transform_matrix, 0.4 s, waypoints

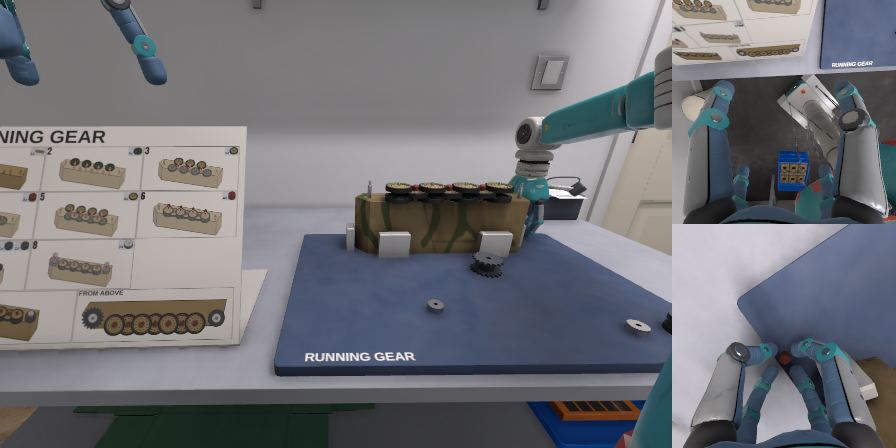R 299 -790 832, 0 -1 -100, 46 89 -1, 24, tips 0 -19 123, 20 0 123, 0 19 123, -19 0 123. L 415 -52 1112, 0 0 -100, 0 -100 0, 126, tips 0 73 123, 73 0 123, 0 -73 123, -73 0 123. Base. Head -43 21. Camera 145 -63 1078, 68 -64 -36, -68 -73 0
right matrix: -0.890 0.456 0.000 0.299 0.456 0.890 -0.006 -0.790 -0.003 -0.006 -1.000 0.832; gripper: 0.024; thumb: 0.000 -0.019 0.123; index: 0.020 0.000 0.123; middle: 0.000 0.019 0.123; ring: -0.019 0.000 0.123
left matrix: 1.000 0.000 -0.002 0.415 0.000 -1.000 0.000 -0.052 -0.002 0.000 -1.000 1.112; gripper: 0.126; thumb: 0.000 0.073 0.123; index: 0.073 0.000 0.123; middle: 0.000 -0.073 0.123; ring: -0.073 0.000 0.123
base: 0.000 0.000 0.000
head: -0.749 0.366

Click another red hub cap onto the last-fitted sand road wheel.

right matrix: -0.890 0.456 0.000 0.299 0.456 0.890 -0.007 -0.790 -0.003 -0.006 -1.000 0.828; gripper: 0.025; index: 0.020 0.000 0.124; middle: 0.000 0.020 0.123; ring: -0.020 0.000 0.123
left matrix: 1.000 0.000 -0.001 0.415 0.000 -1.000 0.000 -0.052 -0.001 0.000 -1.000 1.112
